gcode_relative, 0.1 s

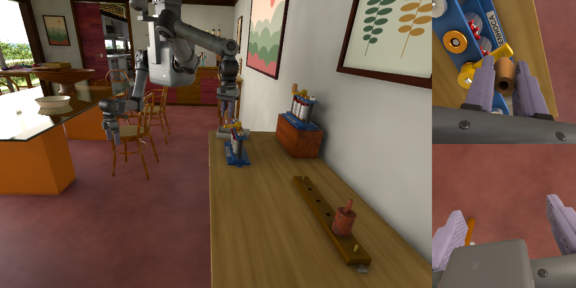R 461 42 783, 0 0 -100, 0 -100 0, 94. L 159 644 1016, 0 0 -100, 25 -97 0, 24. Base. Camera 955 1286 1303, -69 -61 -40, -67 74 4

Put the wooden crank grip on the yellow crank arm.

T2 G91 G1 X0.0 Y0.0 Z-2.3 A0.0 B0.0 C0.0 S12.5
